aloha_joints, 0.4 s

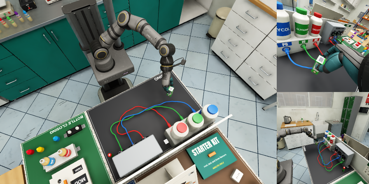R joints 89 -51 101 84 19 54 87, 520 267 144, 33 24 -91, 57 -82 -1, 13, tips 13 22 104, 13 56 105, 6 38 54. Torso joints 535. Base. Camera 814 -18 899, -43 14 -89, 43 90 -6
[1.552, -0.898, 1.756, 1.467, 0.331, 0.946, 1.525, 0.16, 0.013, 0.022, 0.104, 0.013, 0.056, 0.105, 0.006, 0.038, 0.054, 0.535, 0.000, 0.000, 0.000]

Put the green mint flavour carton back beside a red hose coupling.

[1.881, -0.827, 1.945, 1.401, 0.408, 0.728, 1.184, 0.00, 0.013, 0.027, 0.103, 0.014, 0.051, 0.103, 0.006, 0.038, 0.054, 0.535, 0.000, 0.000, 0.000]
